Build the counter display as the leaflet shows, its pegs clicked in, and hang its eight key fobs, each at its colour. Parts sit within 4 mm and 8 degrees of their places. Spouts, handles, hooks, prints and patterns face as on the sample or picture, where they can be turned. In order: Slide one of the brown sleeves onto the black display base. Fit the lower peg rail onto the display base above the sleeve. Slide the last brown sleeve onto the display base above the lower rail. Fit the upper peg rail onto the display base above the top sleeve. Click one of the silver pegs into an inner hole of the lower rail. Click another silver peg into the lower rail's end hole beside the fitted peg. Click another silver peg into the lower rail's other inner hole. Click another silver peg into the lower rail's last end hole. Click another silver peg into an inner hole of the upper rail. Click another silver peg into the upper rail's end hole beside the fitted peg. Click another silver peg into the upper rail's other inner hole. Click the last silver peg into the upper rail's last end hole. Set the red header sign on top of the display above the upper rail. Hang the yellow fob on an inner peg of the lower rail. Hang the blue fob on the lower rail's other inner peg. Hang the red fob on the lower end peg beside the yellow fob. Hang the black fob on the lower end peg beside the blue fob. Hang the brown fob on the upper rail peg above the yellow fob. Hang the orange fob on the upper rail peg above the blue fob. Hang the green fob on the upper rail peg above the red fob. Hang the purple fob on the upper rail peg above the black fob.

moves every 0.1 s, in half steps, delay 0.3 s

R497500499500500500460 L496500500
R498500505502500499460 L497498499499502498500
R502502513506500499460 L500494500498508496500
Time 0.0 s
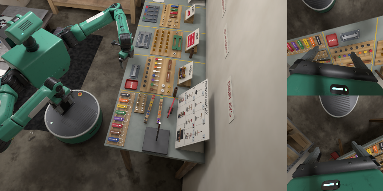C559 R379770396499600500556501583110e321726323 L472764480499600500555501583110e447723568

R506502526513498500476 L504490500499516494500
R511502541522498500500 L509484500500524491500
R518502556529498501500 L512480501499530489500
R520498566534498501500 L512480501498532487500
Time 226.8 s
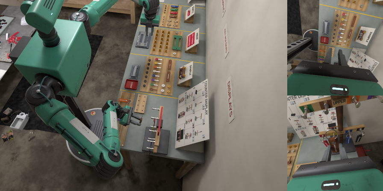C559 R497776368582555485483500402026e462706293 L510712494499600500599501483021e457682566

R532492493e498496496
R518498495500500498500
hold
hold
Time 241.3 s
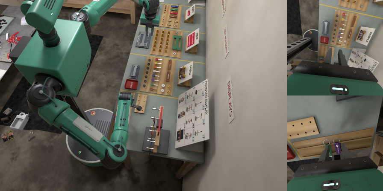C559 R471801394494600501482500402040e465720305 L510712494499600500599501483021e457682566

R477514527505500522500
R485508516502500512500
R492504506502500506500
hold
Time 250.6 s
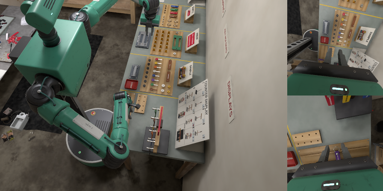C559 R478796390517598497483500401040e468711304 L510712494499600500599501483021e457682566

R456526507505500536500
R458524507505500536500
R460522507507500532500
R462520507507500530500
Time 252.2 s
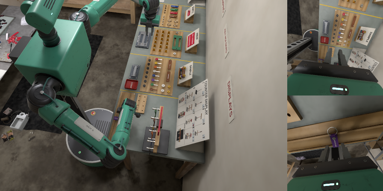C559 R457814394463593507483500402040e464724306 L510712494499600500599501483021e457682566

R492512500
R496504500
R498500498
R498500498500500500460
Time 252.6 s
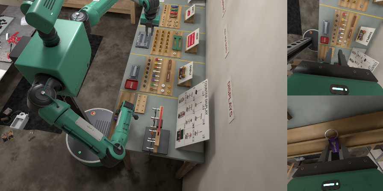C559 R454822394463593507483500402040e462730308 L510712494499600500599501483021e457682566

hold
hold
hold
R498496498
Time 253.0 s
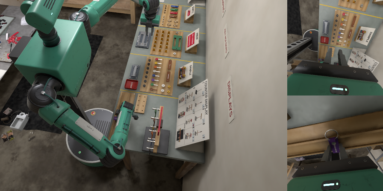C559 R454822394463593507483500402026e462730308 L510712494499600500599501483021e457682566

R498480498e508484498
R500462496500500498500
R506450488498500492500
R513446478497500484500
R523452465495500476500
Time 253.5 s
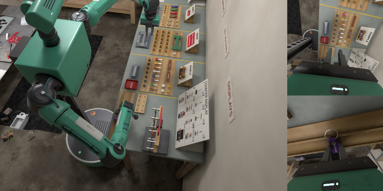C559 R454819394463593507483500402026e462729308 L510712494499600500599501483021e457682566

R529464455495500468500
R532468451495500466500
R532470449493500464500
R534470449493500464500
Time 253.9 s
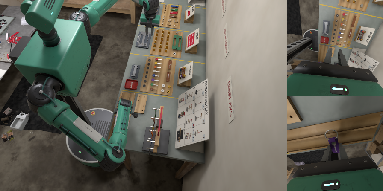C559 R459809389477597504483500402026e463721302 L510712494499600500599501483021e457682566

R534468449493500464500
R532468451493500464500
R532468451493500464500
R532466449495500464500
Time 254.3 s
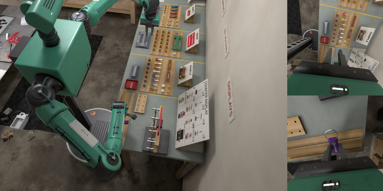C559 R466802378504600499483500402026e460713293 L510712494499600500599501483021e457682566

R532466449495500464500
R532466449493500462500
R532464449493500462500
R532464451493500464500
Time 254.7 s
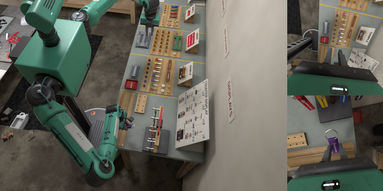C559 R474795367531595495483500402026e453708285 L510712494499600500599501483021e457682566

R532464451493500464500
R532462449493500464500
R530462449495500464500
R530462451495500462500e463488473
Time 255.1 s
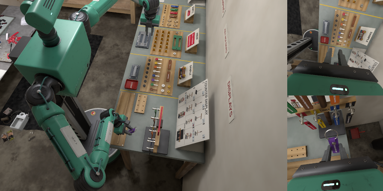C559 R482787356556582490483499401026e446705277 L510712494499600500599501483021e457682566

R528462451493500462500
R530460451493500464500
R531462453493500464500e447510476
R535466457495500468500e453512481
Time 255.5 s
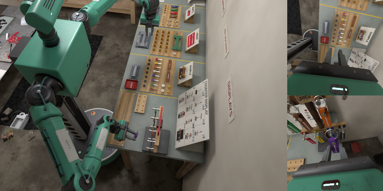C559 R489779345577563487483500401026e436703271 L509712494499600500599501483021e457682566

R537472463495500476500
R537484477498500486500
R534494489
R520496497500500498500
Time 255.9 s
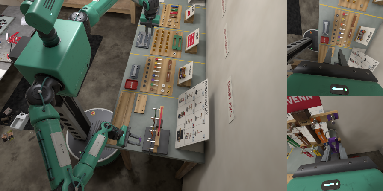C559 R497771335589542484483499401026e426704266 L509712493499600500599501483021e457682566

hold
hold
hold
R496500498
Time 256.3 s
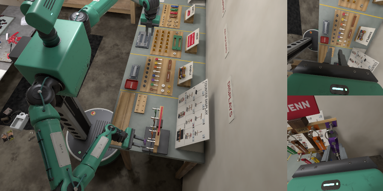C559 R503770332591538484483499401026e426703265 L510712494499600500599501483021e457682566

hold
R504498500
R516498499502500500500
R526500497
